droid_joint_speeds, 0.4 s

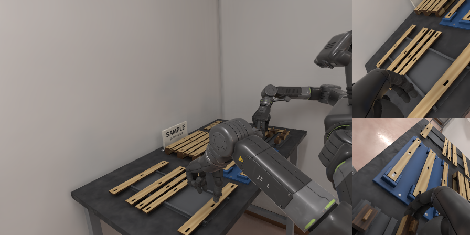R joints 103 66 -87 102 122 -73 -57, 453 -246 59, 0 0 -100, 0 100 0, 31, tips 15 23 124, 24 69 125, 6 69 125, -10 41 57, -21 41 52. L joints 121 111 -83 122 101 -79 -4, 335 452 129, 0 0 -100, -96 29 0, 41, tips 15 -19 125, 24 -75 126, 6 -75 126, -10 -40 66, -21 -39 60. Torso joints 171. Base. Camera 14 907 502, 65 -71 -27, -75 -66 -8

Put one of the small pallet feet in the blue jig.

[0.09, -0.53, -0.10, -0.08, -0.11, 0.26, 0.39, 0.83, 0.000, 0.000, 0.000, 0.000, 0.000, 0.000, 0.000, 0.000, 0.000, -0.002, 0.002, -0.002, -0.001, 0.002, -0.003, 0.00, 0.00, 0.00, 0.00, 0.00, 0.00, 0.00, 0.57, 0.000, 0.000, 0.000, 0.000, 0.000, 0.000, 0.000, 0.000, 0.000, 0.000, 0.000, 0.000, 0.000, 0.000, 0.000, 0.001, 0.000, 0.000, 0.000]
